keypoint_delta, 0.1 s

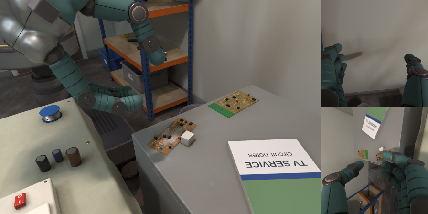R -56 181 380, 67 73 14, -63 66 -41, 62, tips 0 -53 232, 37 37 234, 0 37 234, -37 37 234. L 156 -83 1298, 96 18 22, 28 -42 -86, 202, tips 0 120 232, 37 -117 234, 0 -117 234, -37 -117 234. Camera 1034, -3 55 83, 100 6 0

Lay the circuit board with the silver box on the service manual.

R518498507483525488487502514t500512500i500497500m500497500r500497500 L500500500500500500501501500
